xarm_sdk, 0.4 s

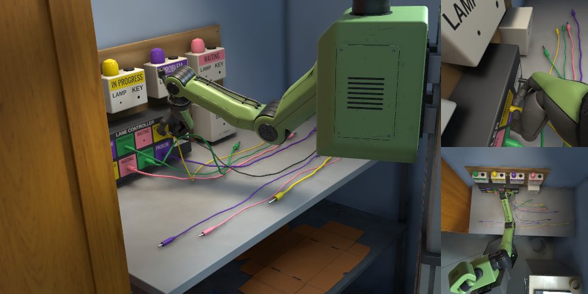R 658 -402 924, 65 16 -74, -34 -81 -47, 0, tips 13 36 106, 19 56 109, 7 45 62, -10 43 56. Base. Camera -31 936 1455, 33 -87 -36, -94 -34 -6
arm.set_servo_cartesian([658.1, -402.1, 924.3, -147.4, -28.3, -39.8])
arm.set_gripper_position(0)
arm.move_thumb(13.1, 36.4, 105.9)
arm.move_index(18.6, 55.8, 109.2)
arm.move_middle(6.8, 45.4, 62.5)
arm.move_ring(-10.2, 42.6, 56.2)
base.move(0.0, 0.0, 0.0)

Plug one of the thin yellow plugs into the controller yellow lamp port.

arm.set_servo_cartesian([663.8, -405.1, 924.4, -147.3, -28.5, -39.8])
arm.set_gripper_position(23)
arm.move_thumb(13.3, 32.8, 105.8)
arm.move_index(18.4, 58.6, 109.1)
arm.move_middle(6.8, 45.5, 62.4)
arm.move_ring(-10.2, 42.7, 56.1)
